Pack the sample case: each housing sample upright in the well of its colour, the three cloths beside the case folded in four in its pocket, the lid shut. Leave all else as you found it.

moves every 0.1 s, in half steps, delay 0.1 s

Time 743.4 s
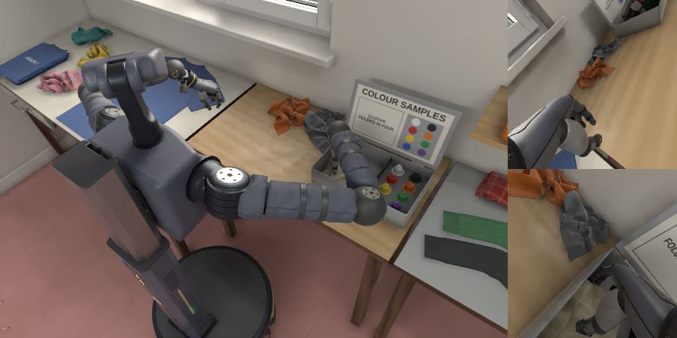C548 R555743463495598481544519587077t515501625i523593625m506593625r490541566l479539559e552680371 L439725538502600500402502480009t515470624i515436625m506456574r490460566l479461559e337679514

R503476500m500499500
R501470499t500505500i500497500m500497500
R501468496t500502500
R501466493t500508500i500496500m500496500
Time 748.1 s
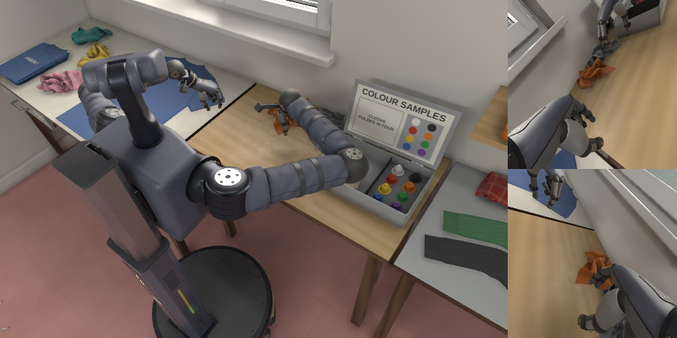C548 R509724498500600500492500600060t515510625i523584625m506585625r490541566l479539559e548679403 L439725538502600500402502480025t515480627i516424628m506457587r490460566l479461559e337679515

Lt501527496i506476496m501442529
Li505488497m502462509
Lm502481500
hold
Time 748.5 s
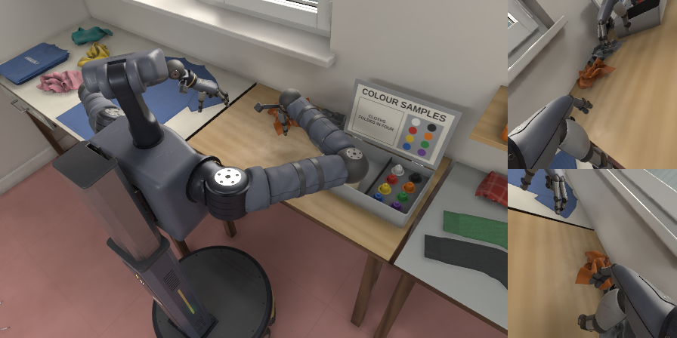C548 R509724498500600500492500600060t515510625i523584625m506585625r490541566l479539559e548679403 L439725538502600500402502480096t515512623i523395624m506399626r490460566l479461559e337679515

Lt500499500i501500500m500497500
R499502504 Lt500499500
R494504511499502501500 Lt500498501i500502501m500502500
R489510520497506503500 L501500499m500502500
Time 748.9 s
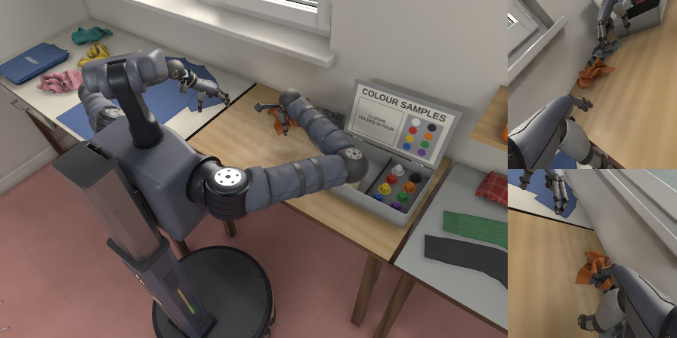C548 R508724499500600500492500600060t515510625i523584625m506585625r490541566l479539559e548679403 L439725538502600501402502480096t515511623i524395624m506394625r490460566l479461559e337679515

R483516526496508504500 L503500500t500496501i500504501m500504500
R483522528494508506500 L504500501t500493502m500501500
R483526531494510506500 L504500501t500488502i500505501m500503500r500499498l500500498
R483530528494510506500 L504498499t499498500i500502500m501500500r500499500l501500500
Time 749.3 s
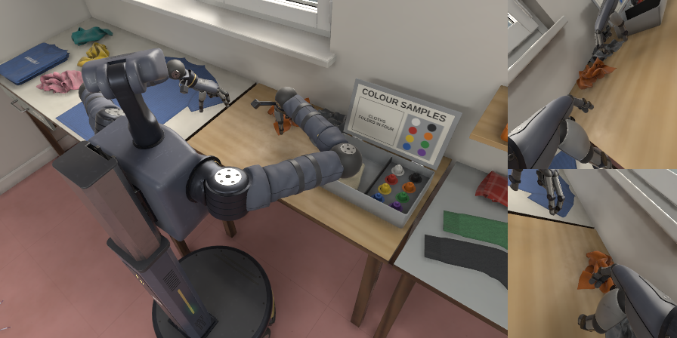C548 R505728504496600496498504600060t515510625i523584625m506585625r490541566l479539559e546680409 L440725538502600500402502480093t516506625i524399626m506397625r490460566l479461559e338679515

R486530523494510506500 L504498499t500497500m500503500
R490530518494510506500 Lt500502499i500501500m500503500l500500501
R494532514494510506500 L503500500t500498500i500504500m500505500r500500501
R496536507496508504500 L504500501t500498500m500505500
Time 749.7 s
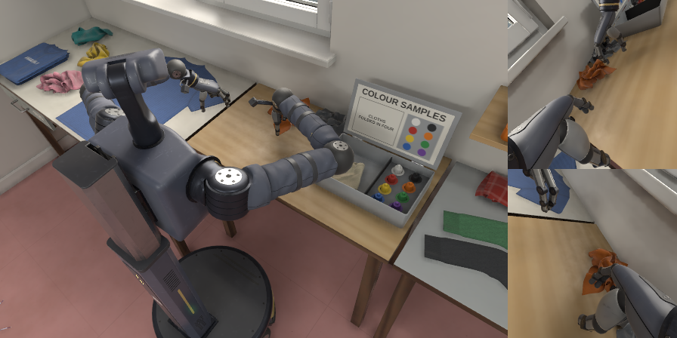C548 R502734509491599492505508600060t515510625i523584625m506585625r490541566l479539559e542684416 L440725538502600501402502480086t515502625i523402626m506400625r490459566l479461559e338679515

R500536503497506503500e494508506 L506500500t500497500m500505500
R500534500e496510501 L506498500i500503500m500505500
R500528500 Lt500497500i500503500m500505500
R499522499 L503500500t500497500i500503500m500505500
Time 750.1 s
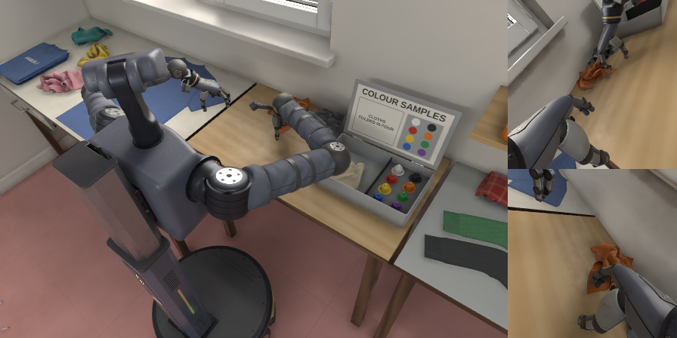C548 R502742510489599490509511599060t515510625i523584625m506585625r490541566l479539559e540687417 L441724538502600500402502480077t515499625i523407626m506408625r490460566l478461559e339680516

R500514500 L503500500i500503500m500505500
R501512499 L506498500t500497500i500503500m500505500
R501510499 Li500503500m500505500
R501508499 Lt500498500i500503500
